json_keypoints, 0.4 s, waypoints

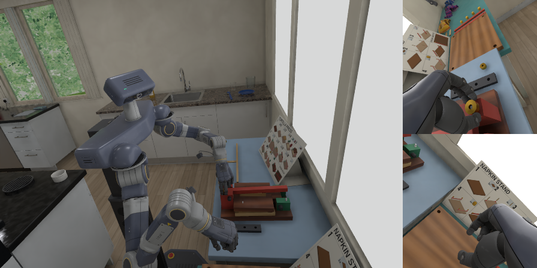R 414 -359 242, 0 0 -100, 99 17 0, 18, tips 15 24 125, 16 69 125, 7 44 74, -10 40 66, -22 39 59. L 378 34 138, 0 0 -100, -25 97 0, 22, tips 16 -30 124, 24 -66 125, 7 -67 125, -10 -41 59, -21 -39 54. Base. Camera 487 -846 887, -18 88 -43, 98 13 -13
{"right": {"points": [414.0, -358.2, 362.4, 395.3, -361.8, 242.4, 432.6, -355.3, 242.4], "thumb": [15.0, 23.6, 124.8], "index": [15.6, 69.1, 125.4], "middle": [6.6, 43.7, 73.8], "ring": [-9.9, 40.0, 65.7], "little": [-21.6, 39.1, 59.0]}, "left": {"points": [378.0, 34.3, 257.9, 372.5, 54.0, 137.8, 383.2, 13.6, 138.0], "thumb": [16.3, -29.5, 124.1], "index": [24.0, -65.6, 125.2], "middle": [6.5, -67.1, 125.3], "ring": [-9.6, -40.9, 59.3], "little": [-21.4, -39.4, 53.8]}, "base": [0.0, 0.0, 0.000]}

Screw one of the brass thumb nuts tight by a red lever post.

{"right": {"points": [414.1, -358.5, 362.1, 395.5, -362.1, 242.1, 432.6, -355.6, 242.1], "thumb": [15.2, 22.8, 124.8], "index": [15.5, 69.0, 125.4], "middle": [6.5, 43.9, 73.9], "ring": [-9.9, 39.9, 65.7], "little": [-21.4, 39.1, 59.0]}, "left": {"points": [378.6, 34.3, 258.3, 374.8, 44.6, 138.3, 382.1, 24.0, 138.3], "thumb": [18.0, -56.7, 114.0], "index": [21.4, -51.6, 121.2], "middle": [5.6, -53.3, 120.0], "ring": [-9.6, -40.2, 62.7], "little": [-21.1, -38.8, 56.8]}, "base": [0.1, 0.0, 0.000]}
